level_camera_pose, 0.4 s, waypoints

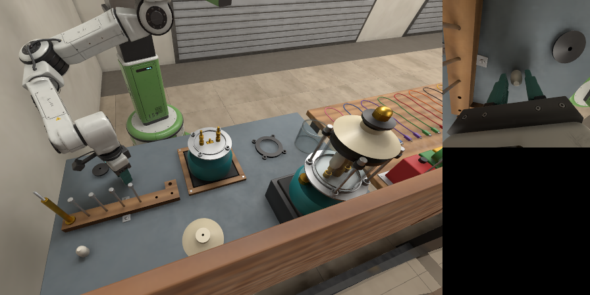R -314 606 397, 0 100 0, -75 0 66, 37. Base. Camera 637, 3 75 67, 100 -4 0
R421651349500600500425500566037 B500500500

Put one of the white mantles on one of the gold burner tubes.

R421653349500600500425500566034
